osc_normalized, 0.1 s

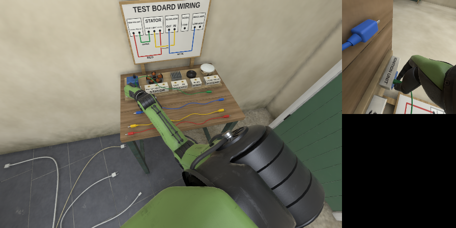R 689 -257 61, 69 -63 -35, 68 73 4, 2, tips 14 35 124, 16 59 125, 6 45 62, -10 43 56. Base. Camera 107 -45 613, 46 -37 -81, -63 -78 0

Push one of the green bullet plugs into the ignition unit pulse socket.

[-0.003, 0.000, 0.008, 0.000, 0.000, 0.000, 0.84, 0.000, -0.026, 0.001, 0.000, 0.022, 0.001, 0.000, 0.000, 0.006, 0.000, 0.000, 0.000, 0.000, 0.000, 0.000]
